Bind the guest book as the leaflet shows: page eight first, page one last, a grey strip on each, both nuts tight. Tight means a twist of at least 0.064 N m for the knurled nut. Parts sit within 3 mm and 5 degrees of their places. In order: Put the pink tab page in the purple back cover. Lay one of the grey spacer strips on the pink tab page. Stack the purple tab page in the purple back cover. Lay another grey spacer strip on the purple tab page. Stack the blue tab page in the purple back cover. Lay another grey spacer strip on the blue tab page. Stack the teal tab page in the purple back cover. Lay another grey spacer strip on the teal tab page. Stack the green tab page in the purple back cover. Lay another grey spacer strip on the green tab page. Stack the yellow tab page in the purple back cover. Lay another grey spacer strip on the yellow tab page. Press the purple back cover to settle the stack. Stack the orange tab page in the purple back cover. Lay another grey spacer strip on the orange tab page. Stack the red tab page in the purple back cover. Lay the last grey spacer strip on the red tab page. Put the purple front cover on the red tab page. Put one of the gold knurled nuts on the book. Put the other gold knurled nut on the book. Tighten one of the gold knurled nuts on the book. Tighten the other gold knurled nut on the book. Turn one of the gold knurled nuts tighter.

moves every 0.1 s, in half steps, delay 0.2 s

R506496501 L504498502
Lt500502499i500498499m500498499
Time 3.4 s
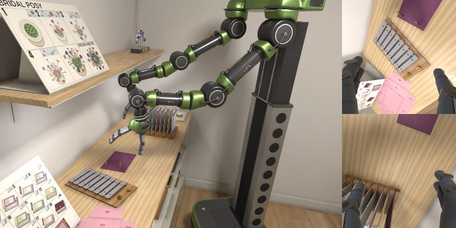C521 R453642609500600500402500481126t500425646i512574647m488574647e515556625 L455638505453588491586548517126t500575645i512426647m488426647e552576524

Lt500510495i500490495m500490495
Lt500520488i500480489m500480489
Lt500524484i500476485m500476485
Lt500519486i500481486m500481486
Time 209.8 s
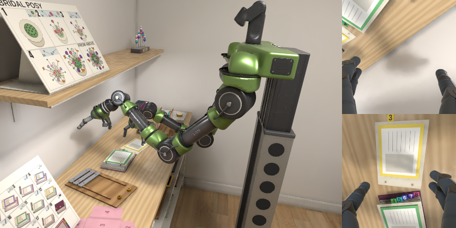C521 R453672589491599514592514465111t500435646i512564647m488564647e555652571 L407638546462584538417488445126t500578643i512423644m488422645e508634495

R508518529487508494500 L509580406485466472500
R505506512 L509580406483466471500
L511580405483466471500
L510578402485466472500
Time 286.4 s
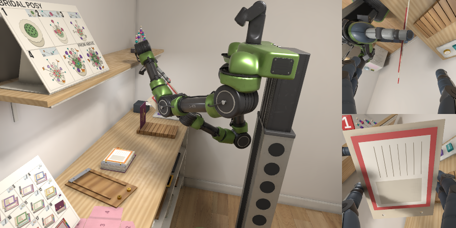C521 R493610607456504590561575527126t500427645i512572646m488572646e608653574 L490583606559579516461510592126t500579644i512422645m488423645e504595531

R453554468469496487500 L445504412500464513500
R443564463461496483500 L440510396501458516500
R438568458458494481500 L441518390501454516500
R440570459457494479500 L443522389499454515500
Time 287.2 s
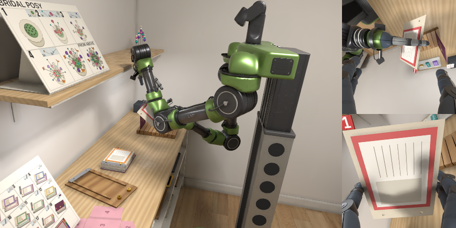C521 R478628598456540580572570504126t500427645i512572646m488572646e591656572 L474587581537586535429502570126t500579644i512422645m488423645e500611517

R440562459458494477500 L442540388495454511500
R441560457458494477500 L442546387493452510500
R444560455458494477500 L444552387490452506500
R445558453460494478500 L445558390489452504500
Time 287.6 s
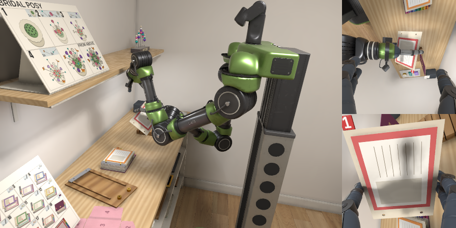C521 R468640591460564566580559491126t500427645i512572646m488572646e578656569 L463593563520589542412497548126t500579644i512422645m488423645e500620507

R446558451461494476500 L446564397487452498500
R447556449461492474500 L445570404487454498500
R448554447460492473500 L443576416487454496500
R450552448460492473500 L443578427487454496500
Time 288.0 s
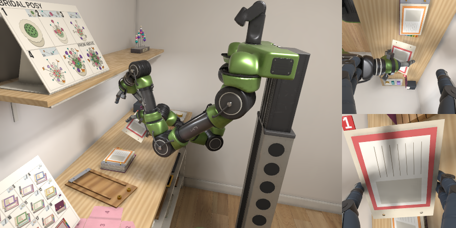C521 R458651583469582547588544481126t500427645i512572646m488572646e565655567 L453603544506591541402497522126t500579644i512422645m488423645e502629497

R451552446461490474500 L439580438486452493500
R452552447462490472500 L437582446486452493500
R452550447462490472500 L435586456486452493500
R455546451464492473500 L433588460487454494500
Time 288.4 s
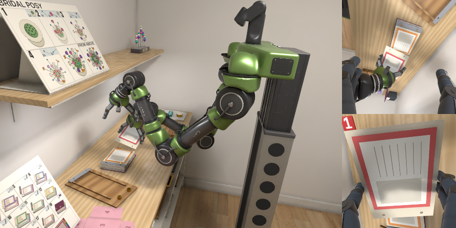C521 R449661574481595526594525477126t500427646i512572646m488572646e553652566 L443616531499594535400501495126t500579644i512422645m488423645e506634490

R462540459469492478500t500508502i500494503m500493502 L430588465487454494500
R474532467477494484500t500504500i500496501 L431590468487454494500
R486518479486496493500i500497501m500499500 L429590472487452494500
R496508491493498496500t500495498i500502499m500503499 L429590472487452494500
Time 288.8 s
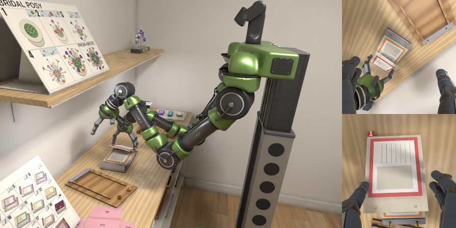C521 R442670565496600505598505479114t500434648i512567647m488565648e541647566 L431631523495596527406504467126t500579644i512422645m488423645e507636487

Rt500499500i500499500m500500499 L429590472487452494500
Rt500498499i500502499m500502499 L429592472487452494500
Rt500503500i500498500m500499500 L445570480491464496500
Rt500505501i500497501m500498501 L470540488
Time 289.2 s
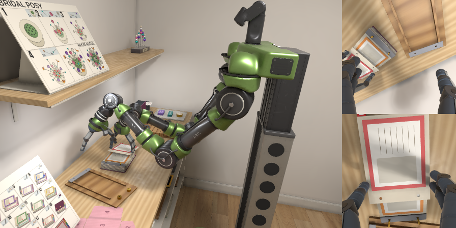C521 R440672562501600498598499481115t500433647i512565648m488566648e538645566 L418647518493598518419505442126t500579644i512422645m488423645e505634487

Rt500497499i500502499m500502499 L493510496497494501500
hold
hold
hold
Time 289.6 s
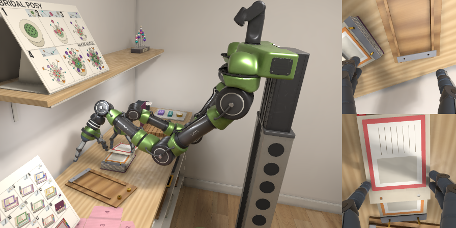C521 R439672562501600498598499481111t500436647i512564648m488565648e538645567 L411656515493599513429504430126t500579644i512422645m488423645e502632488

Ri500501500
R500494500t500491499i500509499m500509499 L495508497498496499500
R503488499t500485495i500515495m500515495 L483522494496488498500
R502480501 L468540488495480497500
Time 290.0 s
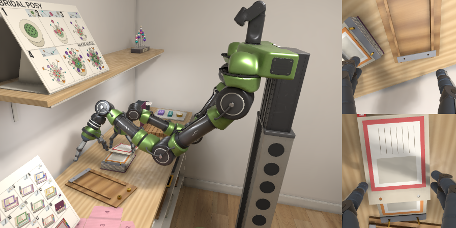C521 R440672562500600498598499481119t500431646i512568647m488568647e538645567 L411656516493599512429504430126t500579644i512422645m488423645e502632488

R504478502497500501500 L457556483495472497500
R503482508495500502500t500497498 L452564480493468496500
R505492513487500503500 L451566478493466496500
R505500518485500504500 L459558480492468498500
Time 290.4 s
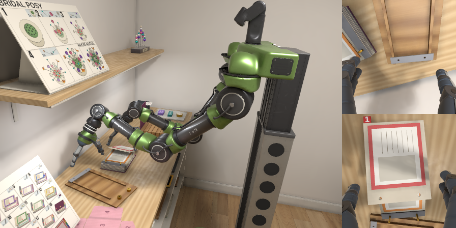C521 R440670562500600498598499481126t500417641i512581642m488582642e538645567 L406663514493599509438503422126t500579644i512422645m488423645e499629489

R505506521482502505500 L469546482494474499500
R507508521482502505500 L481530488497484501500
R507508521482502505500 L492514494499492502500
R507508521482500505500
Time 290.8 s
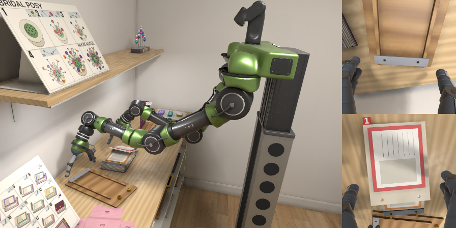C521 R440670565498599489598500481126t500416641i512582642m488582642e539646569 L398673510494600503453500412126t500579644i512422645m488423645e491620491

R505508521482502505500 L503498499
R505508521482502505500 L503498499
R505508521482502505500
R505508521482500505500
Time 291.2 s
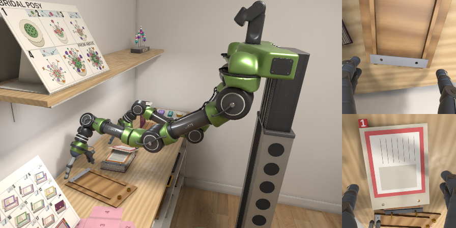C521 R441671569496598479598500480126t500416641i512582642m488582642e541647572 L398675510494600503455500411126t500579644i512422645m488423645e490618491

R505508521482500505500
R505504516485500504500
R504502509
hold
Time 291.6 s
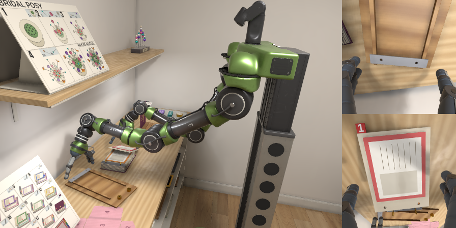C521 R441673572493595468598500479126t500416641i512582642m488582642e544648575 L398675510494600503455500411126t500579644i512422645m488423645e490619491

hold
hold
R504510506498502504500
R506520514497502505500
R508528520495502506500
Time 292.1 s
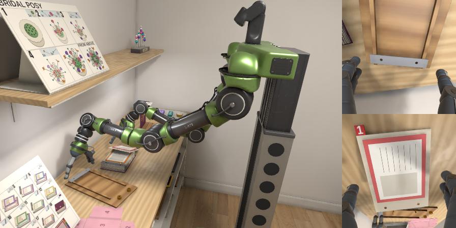C521 R441673573492594466598500479126t500416641i512582642m488582642e544648576 L398675510494600503454500411126t500579644i512422645m488423645e490619491

R507528517495500506500
R504524511
R504522502498500504500
R502518496
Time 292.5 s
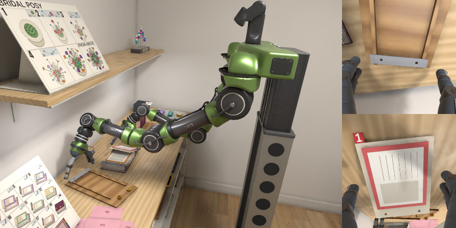C521 R442677575489593464598503478126t500416641i512582642m488582642e547649577 L398675510493600503454500411126t500579644i512422645m488423645e490619491

R501516494
hold
hold
R501500498
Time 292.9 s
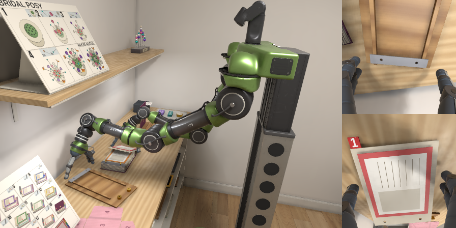C521 R442681575488592463598504478126t500416641i512582642m488582642e549650577 L398675510494600503454500411126t500579644i512422645m488423645e490619491

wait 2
Rt500508505i500493505m500492505
Rt500512505i500489505m500488505
Rt500512504i500488504m500488504
Rt500502501i500498501m500499501
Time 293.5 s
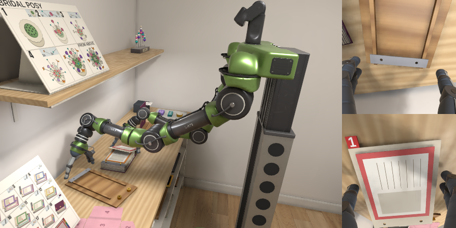C521 R442681575488592463598504478126t500418641i512581642m488581643e549650576 L398675510493600503454500411126t500579644i512422645m488423645e490619491

Rt500506503i500496502m500496502
Rt500508504i500495503m500494503
hold
Ri500493502m500493502
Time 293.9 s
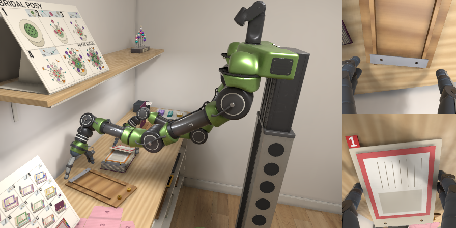C521 R442681575488592463598504478126t500425645i512574646m488574646e549650576 L398675510493600503454500411126t500579644i512422645m488423645e490619491

hold
Rt500508502i500494502
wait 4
R503496499
R503492499
R503486499
R500480500
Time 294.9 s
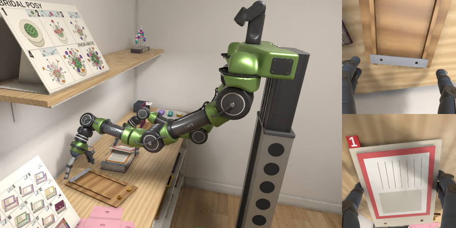C521 R442681575488592463598504478126t500427645i512573646m488573646e549650576 L398675510493600503454500411126t500579644i512422645m488423645e490619491

R500474500
R500470500
R503472499
hold
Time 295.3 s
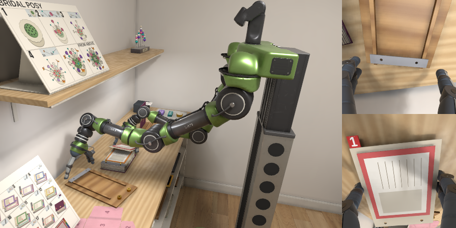C521 R442679575488592463598504478126t500427645i512573647m488573646e549650577 L398675510494600503454500411126t500579644i512422645m488423645e490619491

hold
hold
hold
R499494493505500498500
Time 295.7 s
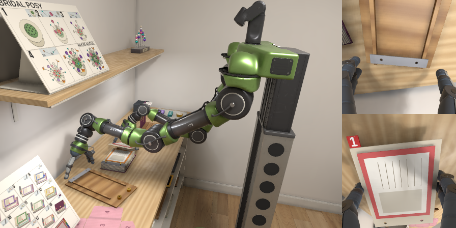C521 R442676575488592463598504478126t500427645i512573647m488573646e548650577 L398675510494600503454500411126t500579644i512422645m488423645e490619491

R499488488513500495500
R497484483521498495500
R498484481523498494500
R496486480524498492500
R498488481522500491500
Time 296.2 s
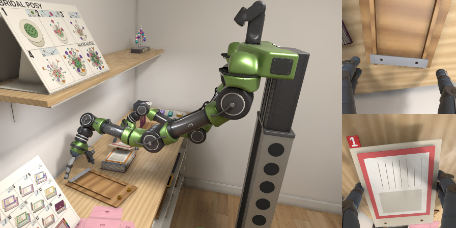C521 R442674574490594468598503479126t500427645i512573647m488573646e546649576 L398675510494600503454500411126t500579644i512422645m488423645e490619491

R498492481521500493500
R498496481521500493500
R498496481521498493500
R498496481521498493500
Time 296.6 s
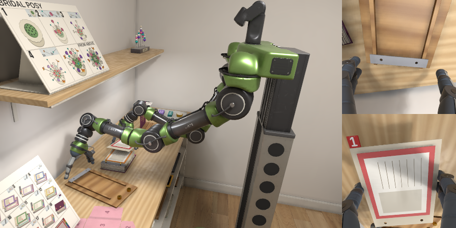C521 R441673571495598481598502480126t500427645i512573647m488573646e543648573 L398675510494600503454500411126t500579644i512422645m488423645e490619491

R497496483521498493500
R496496485521500495500
R499496488515500496500
R501498494
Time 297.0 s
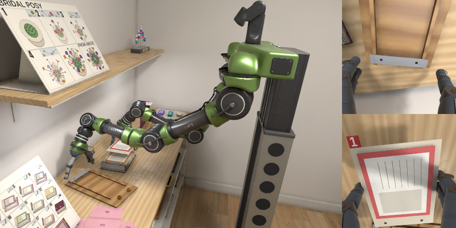C521 R441673568499600494598500481126t500427645i512573647m488573646e540646570 L398675510493600503454500411126t500579644i512422645m488423645e490619491

hold
hold
hold
hold
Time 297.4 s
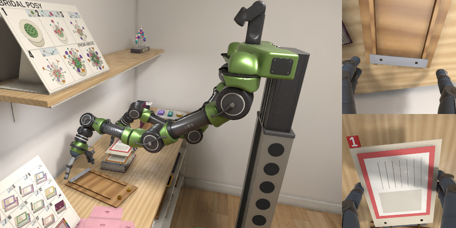C521 R440672567500600500598500481126t500427645i512573647m488573646e539646568 L398675510494600503454500411126t500579644i512422645m488423645e490619491

hold
R502498501
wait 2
R498498477
R494500454
R491500433
R490500430
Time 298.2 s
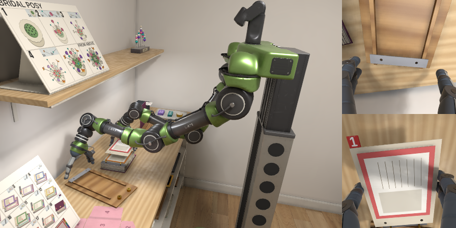C521 R440672566500600500598500481126t500427645i512573647m488573646e539646568 L398675510494600503454500411126t500579644i512422645m488423645e490619491

R493504443
R495508460
R498508477498500499500
R500504491
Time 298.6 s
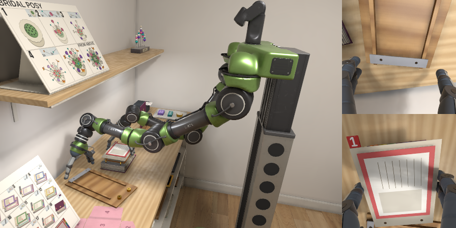C521 R438673555501600500598500481126t500427645i512573647m488573646e537644564 L398675510494600503454500411126t500579644i512422645m488423645e490619491

hold
hold
hold
R503500499
R503502499502500501500
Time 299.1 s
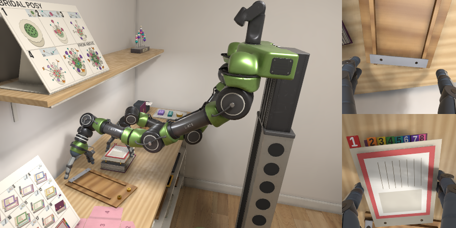C521 R438674553501600500598499481126t500427645i512573647m488573646e536644563 L398675510494600503454500411126t500579644i512422645m488423645e490619491

R503506499
R503508499
R503510499
R503512499
hold
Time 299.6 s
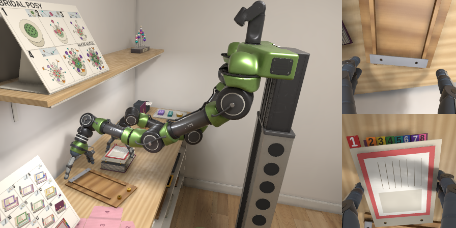C521 R438675553501600501598499481126t500427645i512573647m488573646e537644563 L398675510494600503454500411126t500579644i512422645m488423645e490619491

hold
hold
hold
R502506501 L503512499
